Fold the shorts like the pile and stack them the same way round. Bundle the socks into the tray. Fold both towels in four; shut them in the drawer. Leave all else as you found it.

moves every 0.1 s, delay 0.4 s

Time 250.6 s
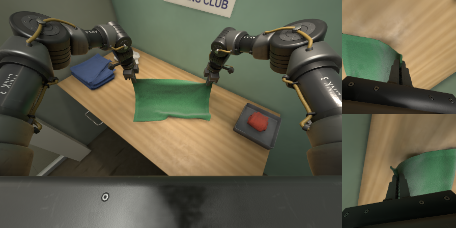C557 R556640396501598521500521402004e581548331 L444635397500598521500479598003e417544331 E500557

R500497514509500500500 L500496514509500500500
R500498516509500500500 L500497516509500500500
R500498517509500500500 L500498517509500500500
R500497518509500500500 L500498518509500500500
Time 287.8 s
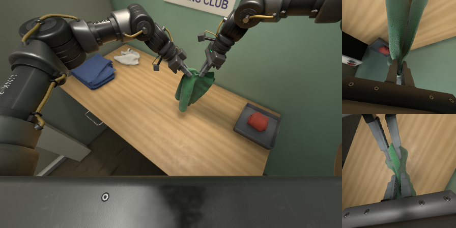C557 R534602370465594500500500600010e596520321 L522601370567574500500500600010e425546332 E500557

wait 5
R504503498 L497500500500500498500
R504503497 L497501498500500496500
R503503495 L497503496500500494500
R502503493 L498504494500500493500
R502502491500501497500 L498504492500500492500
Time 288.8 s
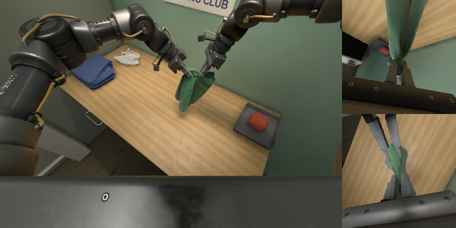C557 R534602370465594500500500600010e596520321 L522601370567574500500500600010e424546332 E500557

R501501490 L498503491500500492500
R501501489 L497502489500500493500
R500501488 L497501488500500495500
R500501486 L497500487500500497500
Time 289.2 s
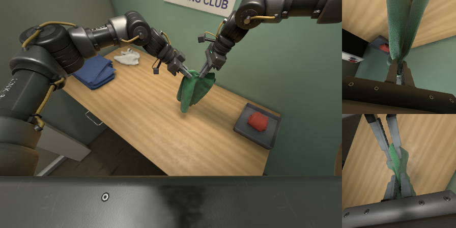C557 R534603368465594500500500600010e598519320 L522603368573568500500500600010e419552332 E500557

R500500485 L497499485e488501497
R499499483 L496499483e488500497
R497499481 L495498482e488500497
R496499480 L494498480e487500497
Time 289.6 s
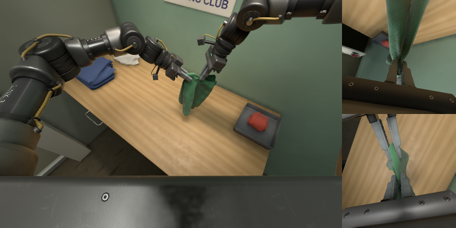C557 R534603364467594500501500600010e600519319 L522603364578562500500500600010e413557331 E500557

R496499479 L493498479
R497499478e505495495 L493498479
R497498478 L494497478
R497499478 L494498478
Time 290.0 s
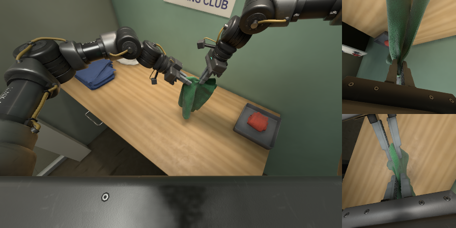C557 R532603357467594500501500600010e602518318 L520603357579562500500500600010e409558330 E500557

R497500478 L494499478
R497500479 L494499479
R498501479 L495499480
R499502480 L495500480
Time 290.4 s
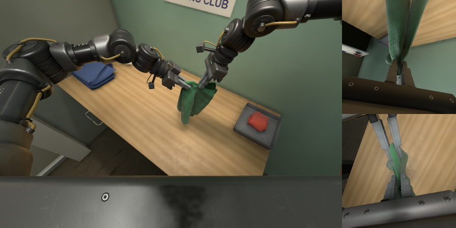C557 R531601348467594500501500600010e605516316 L518602349579562500500500600010e404557328 E500557

R499502480 L496501480
R499503480 L496503480
R500505480 L496504480
R500506480 L497504480
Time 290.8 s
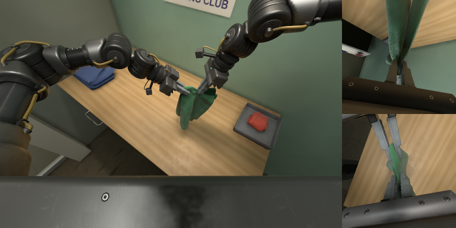C557 R529601340467594500501500600010e607516315 L517601340579562500500500600010e401558327 E500557

R500506482e500497499 L497504482
R501505485 L498504485
R501504488 L498503488
hold
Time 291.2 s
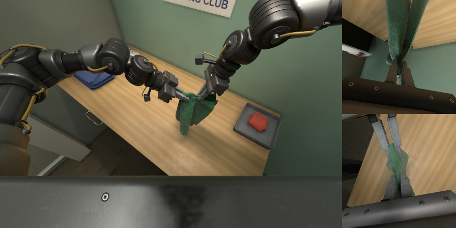C557 R528602332466594500501500600010e608516314 L516602333579562500500500600010e399560326 E500557

hold
R502502499
hold
hold
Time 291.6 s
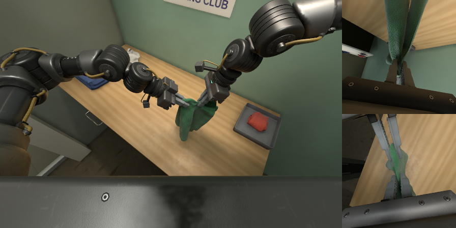C557 R528603327466594500501500600010e608515314 L516604327579562500500500600010e399561326 E500557

R501504498 L498504497500501498500
R500506496 L499507496500501497500
R498509497 L499512496499500496500
R497511499499500499500 L499514498498500496500
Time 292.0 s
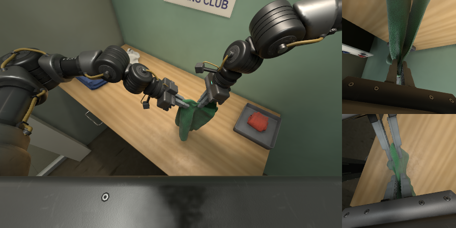C557 R528603326466594500501500600010e608516314 L516604327579562500500500600010e399561326 E500557

R498514503497500499500 L499516502497500497500
R499514507496500500500 L500516506496500498500
R500514510496500500500 L500515510496500499500
R500513512497500500500 L500513511497501500500
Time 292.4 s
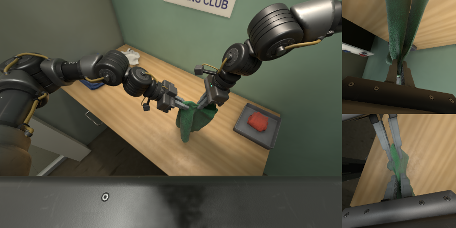C557 R527606325467594500501501600010e606517315 L515607326581559499500501600010e397568324 E500557

R500512513498500500500 L499511512498501500500e503501501
R499511513498500500500 L499511513498500500500
R499510514 L498510514498500500500
R498510515498500500500 L498510515498500500500
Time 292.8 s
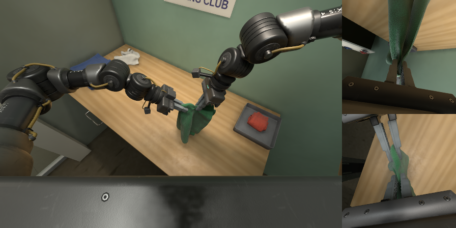C557 R527611328468594495501505600010e605522318 L515613329582557497500505600010e396572323 E500557

R498510515 L498510515498500500500
R499510515498500500500 L499511515498500500500
R499510515 L499511514
R499511514499501500500 L499511513498500500500
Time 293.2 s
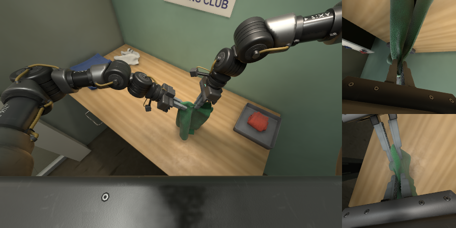C557 R526615334468594493501508600010e603525320 L515616334582557495501508600010e397573323 E500557

R499512513 L498511513
R499512512499500500500 L499512513
R500512513 L499512513
R500513513499500500500 L499512512499500500500
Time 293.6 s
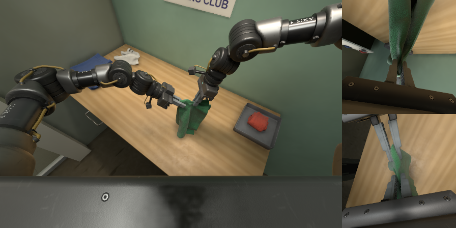C557 R526619340468594491501510599010e600528322 L514621340582557494501510600010e399574323 E500557

R500513512e493505504 L499513512
R499513512 L499513512
R500512512 L499513512499500500500
R500513512499500500500 L499513512
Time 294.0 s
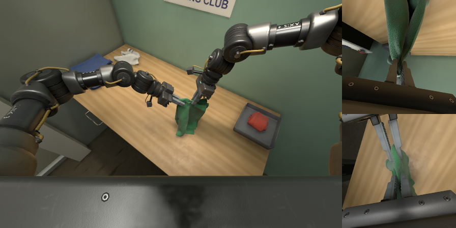C557 R526623345467594490501511599010e597532324 L514625346582557493501511599010e401576324 E500557

R500513512 L500514512
R500514513 L499514513
R500514512 L499514512499500500500
R499513512499500500500 L499513512
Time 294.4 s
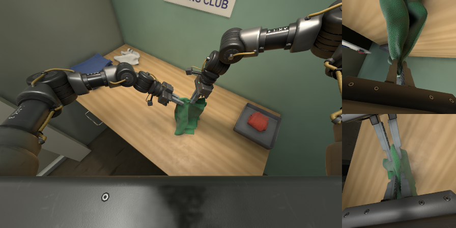C557 R525628350467594489501512599010e594535326 L514630351582556492501512599010e404578324 E500557

R499513512 L499513512499500500500
R500513512 L499513512
R500514512 L499514512
R500514512 L499514512
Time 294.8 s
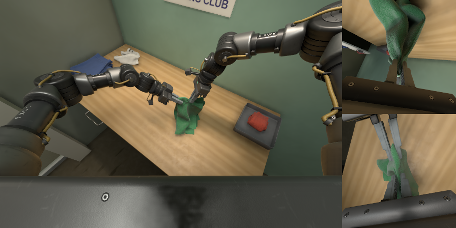C557 R525634355467594488501513599010e590539328 L514635356582556492501513599010e407580325 E500557

R500513512 L499513512
R500513512 L500513512
R500514512 L499513512
R500514512 L499514511
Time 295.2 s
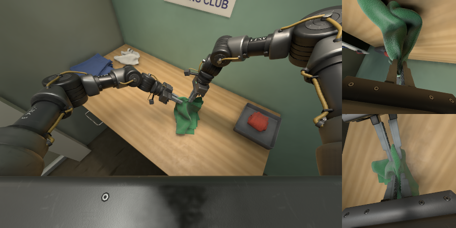C557 R525639361467594488501513599010e587543330 L513640361582556492501513599010e411582325 E500557

R500513512501501500500 L499514511501500500500
R500514512 L499514512
R500513512501500500500 L499513512501500501500
R499513511501500500500 L499513512
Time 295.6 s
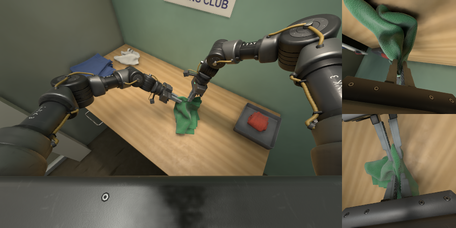C557 R525644366467594488501513599010e582547331 L513645366582556492501513599010e417583326 E500557

R500514512 L499514512501500500500
R500514512501500499500 L499514512
R500514511501500499500 L499514511
R500513512 L499513512501500500500
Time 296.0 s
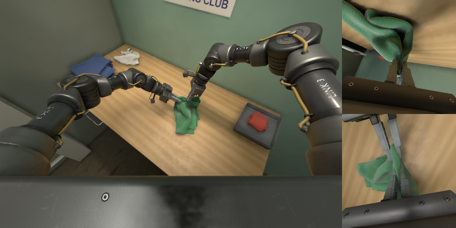C557 R525649371467594489501512599010e578552332 L513651371582557493501512599010e423585326 E500557

R500514512501500500500 L499514512
R500514512 L499515511
R500514511501500500500 L499515511
R500514511 L499514511501500501500e536510492
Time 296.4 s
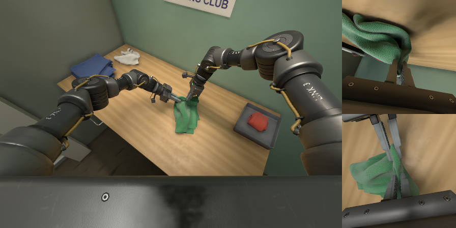C557 R525654375467594490501511599010e573557332 L513656376582556493501511599010e431587326 E500557

R500511509502500500500 L499512510501499501500e533514489
R500508507 L500508507501500500500
R500504504 L500504503
hold
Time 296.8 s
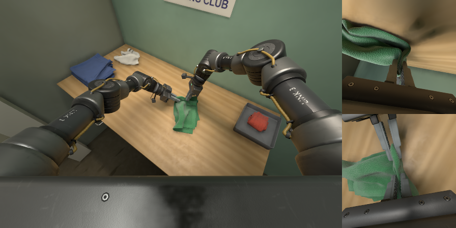C557 R524660380467594491501510599010e567563332 L512662380582556493501510599010e445590324 E500557

hold
hold
hold
R501497500500500500520 L499498500500500500520e492492506
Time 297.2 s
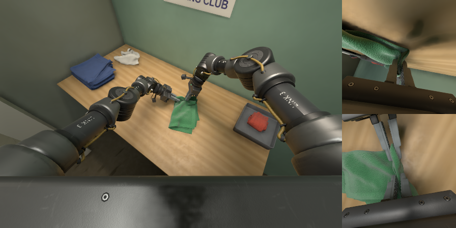C557 R524663383467594492501508600010e564566332 L512664383582557494501509600010e452595321 E500557

R501493500 L498494500e485485510
R501494501 L498494500e486487509
R501498501500500499525 L499497499500500501532e493493504
Le499498501
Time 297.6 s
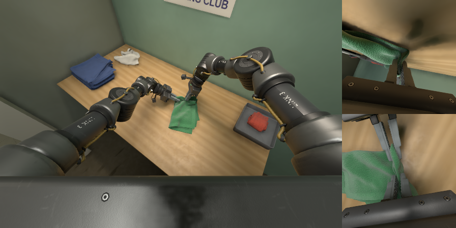C557 R524663383467594492501509600010e565565332 L512664383582557494501509600010e452594321 E500557

R500500499500500500500
hold
R500499500500500500510 L499500500500500500510
R502491502 L492495501
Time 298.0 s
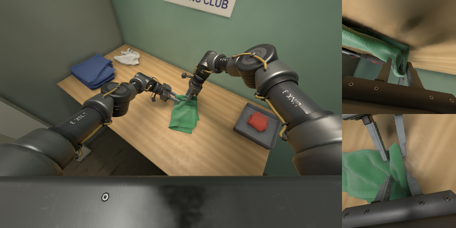C557 R525661383468594492501509600045e565564332 L512662382582557494500509600045e448590323 E500557

R505482502500500500505e508489501 L485489502500500500505
R507478501 L482485501501500501500
R506482498500501500500 L483485497501501502500
R507484496500502500500 L484486494501501504500
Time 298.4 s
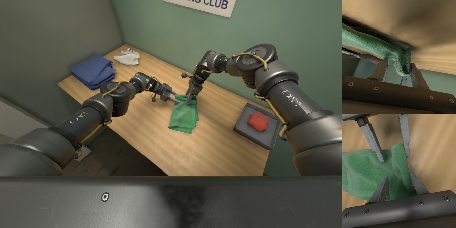C557 R525660383468594492501509600055e565562332 L512662382582557494500509600055e446590324 E500557

R507487494500502500500 L483487493501501506500
R509487493501502499500 L483488491502501507500
R509489492501503499500 L483487489502501507500
R510489491 L482488487502500507500
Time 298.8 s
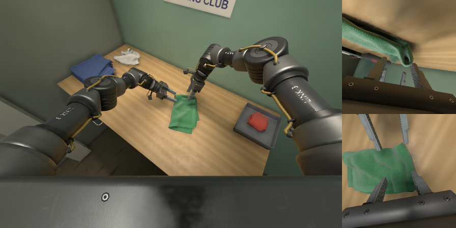C557 R527652383467594493502508600060e571557332 L505656382581559495501508600060e431584327 E500557

R510491490500502500500 L482489486501500507500
R511491490500503500500 L482490485501500507500
R512491490501503499500 L482489485501501507500
R512492489501502499500 L481490485501501507500
